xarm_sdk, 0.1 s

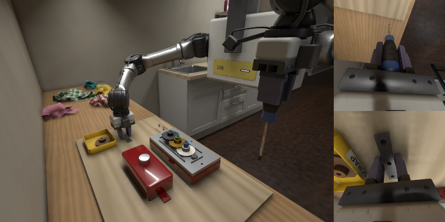R 528 -230 24, 0 0 -100, -100 4 0, 27. L 407 303 317, 0 0 -100, -100 3 0, 29. Base. Camera 761 436 427, -53 -75 -40, -80 59 -3
right.set_servo_cartesian([527.7, -229.6, 24.0, 180.0, 0.2, -92.2])
right.set_gripper_position(245)
left.set_servo_cartesian([406.7, 302.6, 317.3, 180.0, -0.1, -91.7])
left.set_gripper_position(260)
base.move(0.0, 0.0, 0.0)

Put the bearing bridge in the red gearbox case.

right.set_servo_cartesian([528.0, -229.5, 24.1, 180.0, 0.2, -92.0])
right.set_gripper_position(3)
left.set_servo_cartesian([406.9, 302.7, 317.7, 180.0, -0.1, -91.7])
left.set_gripper_position(3)
base.move(0.0, -0.2, 0.0)
